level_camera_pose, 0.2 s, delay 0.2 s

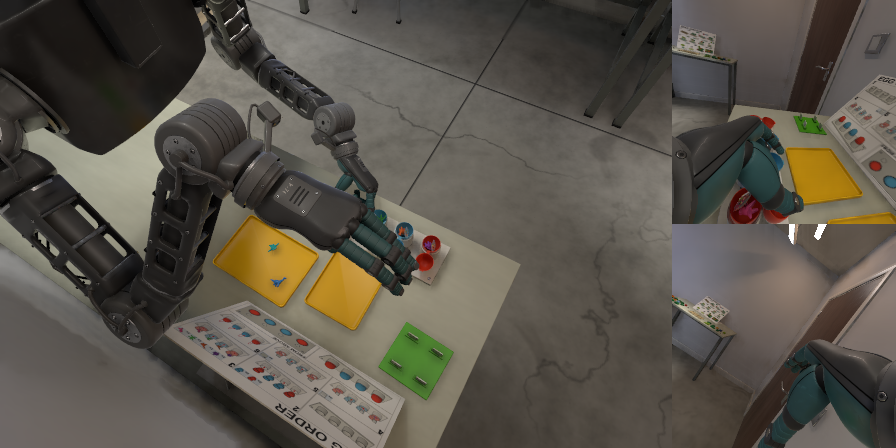R 2 474 198, 42 87 -26, 74 -50 -46, 96, tips 15 -12 123, 21 106 124, 4 106 125, -13 107 122. L -32 894 472, -32 69 -65, -90 0 44, 43, tips 15 -7 125, 15 -86 126, 7 -43 74, -10 -41 66. Base. Camera 995, -6 89 45, 100 7 0
R500619299542587474574450454096t500500500i500500500m500500500r500500500 L492724368468569435410500544043t500500500i500500500m500500500r500500500 B500500500

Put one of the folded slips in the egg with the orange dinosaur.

L490726352465572439413500550022t500486499i500514500
